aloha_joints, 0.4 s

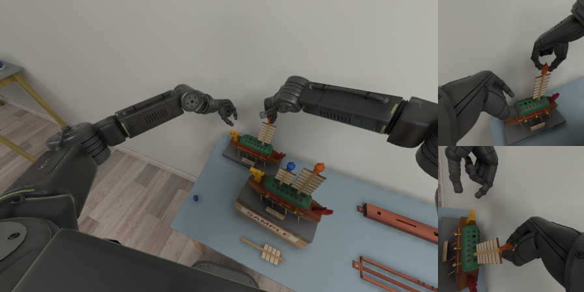R joints 91 21 -105 81 59 -52 44, 634 -40 263, 9 -17 -98, 88 47 0, 13, tips 13 25 104, 15 50 105, 4 49 104, -9 36 47, -18 35 43. L joints 57 41 -64 86 79 -40 31, 605 89 249, -10 -58 -81, -97 24 -5, 11, tips 13 -22 104, 13 -56 105, 5 -37 62, -8 -34 55, -18 -33 50. Torso joints 852. Base. Head 15 52. Camera 126 20 715, 59 15 -79, 25 -97 0
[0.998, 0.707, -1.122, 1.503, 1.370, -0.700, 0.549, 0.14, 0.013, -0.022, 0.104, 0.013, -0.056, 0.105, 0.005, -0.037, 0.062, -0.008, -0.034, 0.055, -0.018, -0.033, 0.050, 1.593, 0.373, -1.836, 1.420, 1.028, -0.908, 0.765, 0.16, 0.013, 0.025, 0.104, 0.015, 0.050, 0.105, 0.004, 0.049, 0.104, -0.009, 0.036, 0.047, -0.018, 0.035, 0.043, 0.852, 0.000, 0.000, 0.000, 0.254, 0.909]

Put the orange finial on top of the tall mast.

[0.999, 0.705, -1.121, 1.499, 1.372, -0.701, 0.547, 0.13, 0.013, -0.022, 0.104, 0.013, -0.056, 0.105, 0.006, -0.036, 0.062, -0.008, -0.034, 0.055, -0.017, -0.033, 0.050, 1.583, 0.367, -1.826, 1.381, 1.088, -0.899, 0.712, 0.00, 0.014, 0.058, 0.088, 0.017, 0.032, 0.098, 0.004, 0.036, 0.097, -0.009, 0.035, 0.047, -0.018, 0.035, 0.043, 0.851, 0.000, 0.000, 0.000, 0.254, 0.909]
